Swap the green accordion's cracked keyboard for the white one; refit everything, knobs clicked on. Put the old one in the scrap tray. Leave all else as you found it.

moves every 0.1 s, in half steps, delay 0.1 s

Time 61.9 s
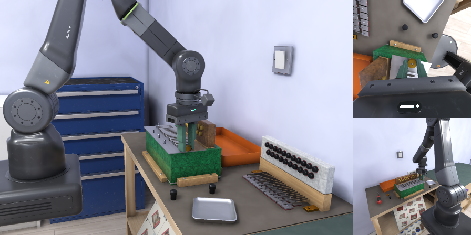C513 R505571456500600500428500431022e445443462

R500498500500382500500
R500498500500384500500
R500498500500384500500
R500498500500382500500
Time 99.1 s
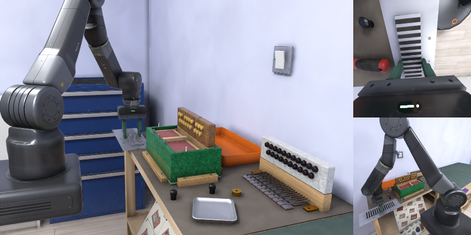C513 R454595561500600500405500468049e424459520

R500500497
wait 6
R500498497
hold
hold
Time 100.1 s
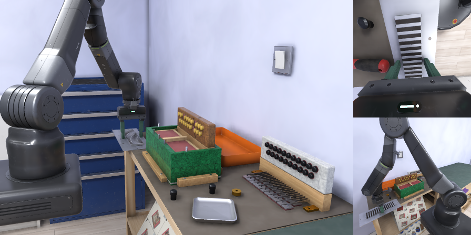C513 R454595561500600500405500469064e424459520

hold
R499474496
R503448490500498500471
R515430472500484500500
R527420454500468500500
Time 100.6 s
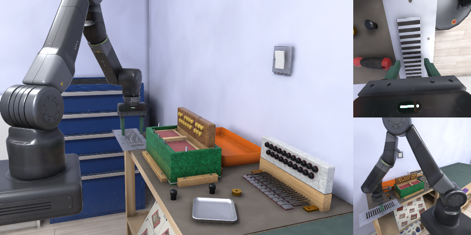C513 R455590560500600500405500468064e423456516

R537414437500458500500
R541414427497454500500
R546422419497450500500
R551434413500446500500
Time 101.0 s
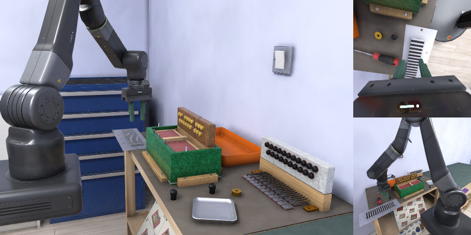C513 R461574550500600501416500446035e422445499

R554452403500440500500
R559470397499436498500
R563486395497434500500
R562496393498432501500
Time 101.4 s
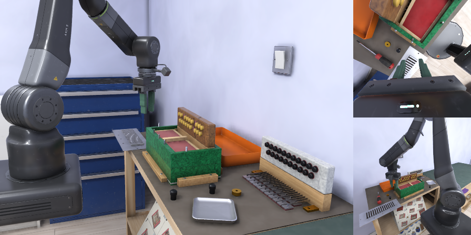C513 R474561527500600501452501412035e422440483

R562500393500434500500
R562502393499438498500
R559504400499438498500
R554506410499442498500
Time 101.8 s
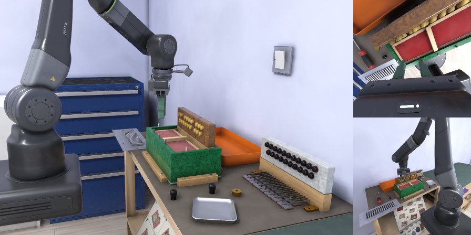C513 R487560507499600501494501400035e427439475

R539512434499460498500
R523518459497480500500
R509514481497492500500
R504506495
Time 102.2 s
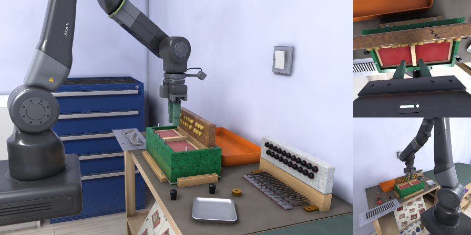C513 R497563490499600501530501405035e433440472

hold
hold
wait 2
R497500500
hold
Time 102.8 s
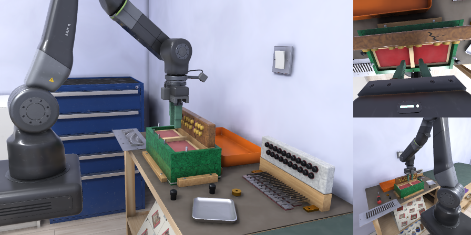C513 R498563489500600500531500405035e434440472

hold
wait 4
R498514501
R498528501
R499534498
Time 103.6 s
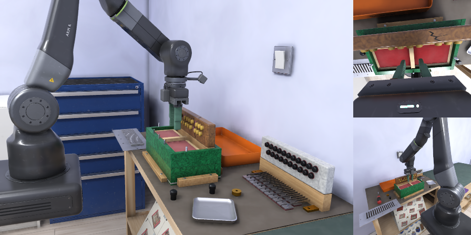C513 R498565490500600500531500405035e435441473

R499536498
R499534498
R497528500
R497516500
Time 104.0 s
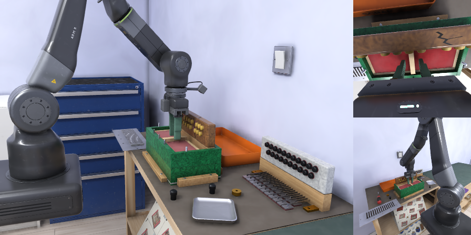C513 R498573490500600500531500405035e440443476

hold
hold
R499498498502500499465
hold
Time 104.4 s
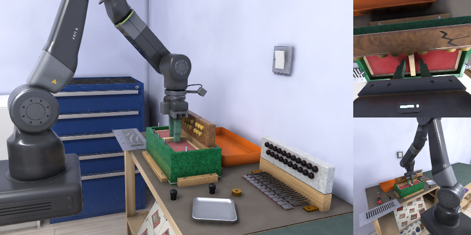C513 R498575490500600500531500405035e442444477

hold
hold
hold
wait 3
R500488500
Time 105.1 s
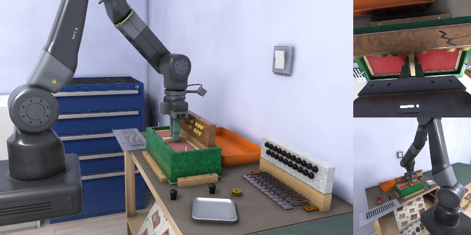C513 R498575489500600501531501405013e441444476

R500476500
R496472498
R492470499
R482464505
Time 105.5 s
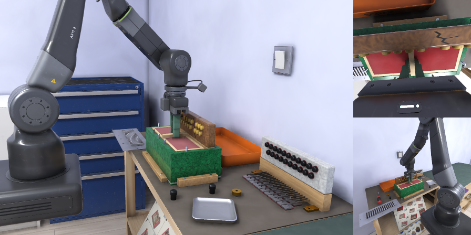C513 R498571489500600501531501405013e439442475

R470458516
R457464547
R449472580
R442480602
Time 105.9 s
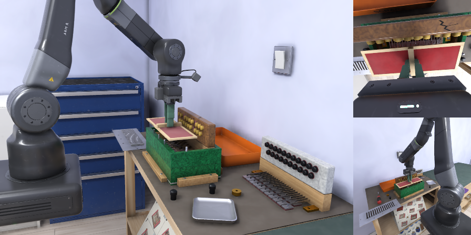C513 R493564492500600500531500405013e430439473

R440484609
R439490611
R437494613
R437498613
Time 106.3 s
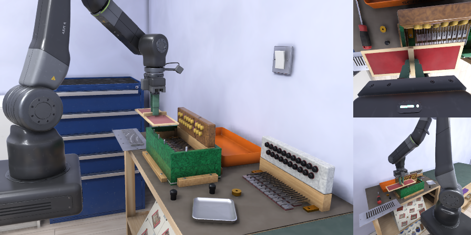C513 R479560517501600500531500405013e422438478

R437502613
R439512611
R441528608
R450558592
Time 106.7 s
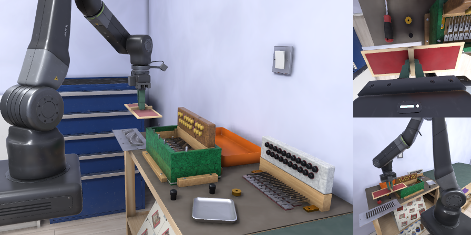C513 R465560542500600500531500405013e419441489

R459582573
R472592551
R482592530500500500500
R492578513
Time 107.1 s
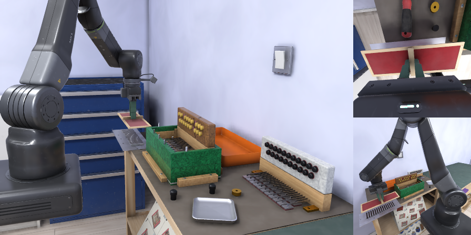C513 R455576559500600500531500405013e420449507

R496560505
R498540501
R499526498502500499522
hold
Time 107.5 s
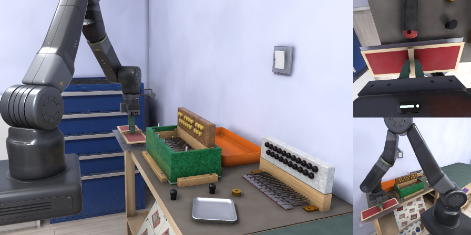C513 R454590561500600500531500405013e422456517

R499502498
hold
hold
R500498497
